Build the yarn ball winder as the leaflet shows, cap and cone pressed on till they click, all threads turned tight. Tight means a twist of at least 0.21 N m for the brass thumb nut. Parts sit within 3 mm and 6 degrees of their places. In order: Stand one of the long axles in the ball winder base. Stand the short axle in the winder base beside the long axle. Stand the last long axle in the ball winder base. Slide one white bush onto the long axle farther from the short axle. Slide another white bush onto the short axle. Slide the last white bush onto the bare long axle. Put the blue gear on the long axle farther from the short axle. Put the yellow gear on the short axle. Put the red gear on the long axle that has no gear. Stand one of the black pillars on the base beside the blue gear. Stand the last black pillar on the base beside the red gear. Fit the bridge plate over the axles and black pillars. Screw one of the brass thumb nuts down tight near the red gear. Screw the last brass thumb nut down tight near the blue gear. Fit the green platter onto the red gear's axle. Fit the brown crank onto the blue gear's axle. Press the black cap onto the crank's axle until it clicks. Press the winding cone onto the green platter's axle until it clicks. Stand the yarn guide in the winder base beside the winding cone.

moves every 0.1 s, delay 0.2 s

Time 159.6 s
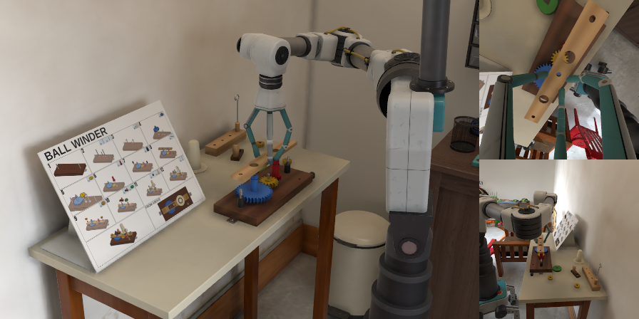C525 R517677650500600500583500445036t500467699i515515697m486515697e577618715

R501503500
R501500499
hold
hold
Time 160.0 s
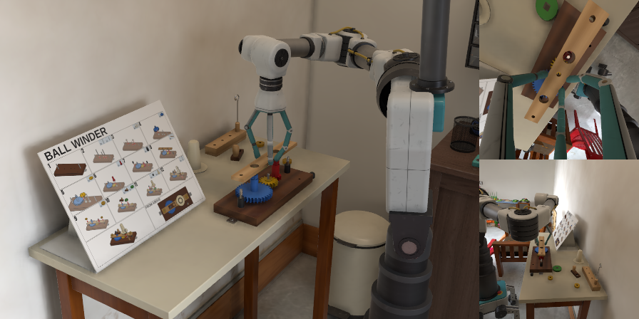C525 R517679652500600500583500445036t500467699i515515697m486515697e578619715

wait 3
R501499498501500501500
R502501498501500502500
R502504498
R501507498
R500510499
